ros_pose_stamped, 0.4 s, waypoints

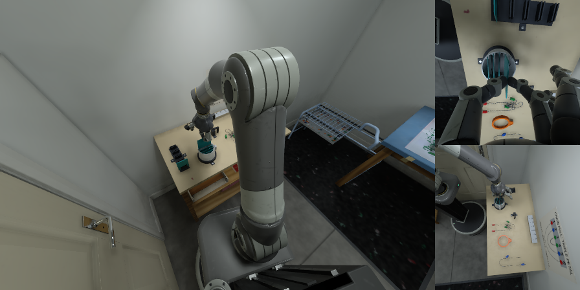R 579 71 164, 10 3 -99, 95 30 11, 0, tips 0 -11 175, 30 94 176, 0 8 177, -30 94 176. Camera 14 137 777, 62 -16 -77, -25 -97 0
pose: {position: {x: 0.5793, y: 0.0709, z: 0.1641}, orientation: {x: 0.591, y: 0.805, z: 0.044, w: 0.031}}
gripper: {position: 0.0000}
thumb: {thumb_x: 0.0000, thumb_y: -0.0113, thumb_z: 0.1747}
index: {index_x: 0.0303, index_y: 0.0944, index_z: 0.1765}
middle: {middle_x: 0.0000, middle_y: 0.0078, middle_z: 0.1772}
ring: {ring_x: -0.0303, ring_y: 0.0942, ring_z: 0.1759}

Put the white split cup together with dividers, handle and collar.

pose: {position: {x: 0.5793, y: 0.0709, z: 0.1581}, orientation: {x: 0.591, y: 0.805, z: 0.044, w: 0.031}}
thumb: {thumb_x: 0.0000, thumb_y: 0.0143, thumb_z: 0.1609}
index: {index_x: 0.0303, index_y: 0.0949, index_z: 0.1761}
middle: {middle_x: 0.0000, middle_y: -0.0319, middle_z: 0.1508}
ring: {ring_x: -0.0303, ring_y: 0.0943, ring_z: 0.1759}
